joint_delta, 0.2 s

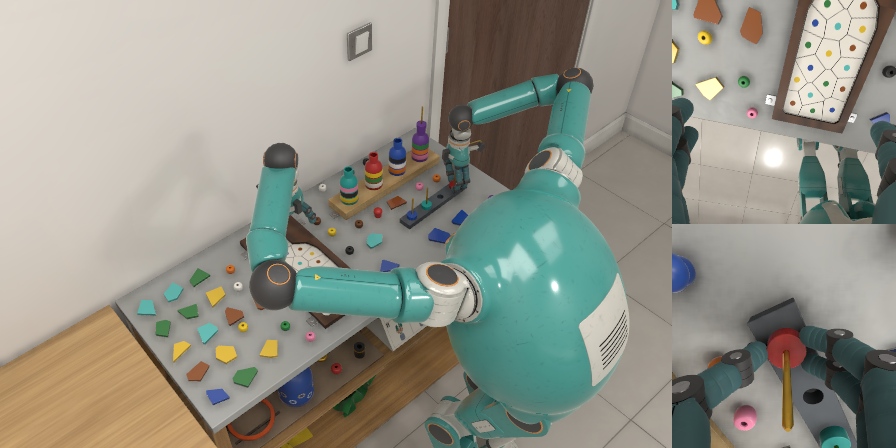R joints 70 96 -61 121 88 -71 -105, 401 -360 34, 1 1 -100, -87 49 0, 23, tips 0 -21 146, 12 19 147, -12 20 147. L joints 116 78 -70 105 -72 99 -35, 476 240 252, 0 0 -100, 0 -100 0, 126, tips 0 75 145, 12 -74 147, -12 -74 147. Torso joints 414. Base. Camera -371 991 1434, 48 -51 -71, -76 -65 -4

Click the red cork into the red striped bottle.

R500500500502500500502484t500507497i500495499m500492498 B500500500
